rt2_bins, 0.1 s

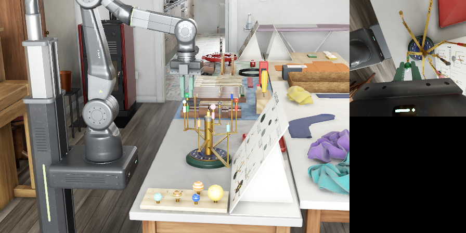R 394 -60 1018, 0 0 -100, 99 -17 0, 17. Camera 566 -1750 1435, -12 95 -28, 99 12 -2

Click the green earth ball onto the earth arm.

0 128 128 125 129 131 128 255
